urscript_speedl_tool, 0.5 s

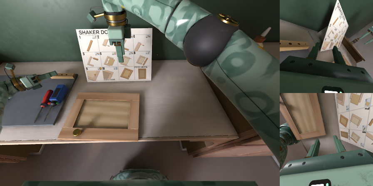R -77 256 392, -1 100 -1, -1 1 100, 45. L -462 386 425, 74 12 66, 62 -49 -61, 44. Base. Head 0 53. Camera 1273, 0 80 60, 100 0 0

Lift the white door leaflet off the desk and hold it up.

speedl(in_tool([0.000, 0.000, 0.000, 0.00, 0.00, 0.00]), a=5) # right
rq_move(150) # right
speedl(in_tool([0.000, 0.000, 0.000, 0.00, 0.00, 0.00]), a=5) # left
rq_move(153) # left
set_base([-0.044, 0.103, -0.173])
set_head([0.00, 0.00])
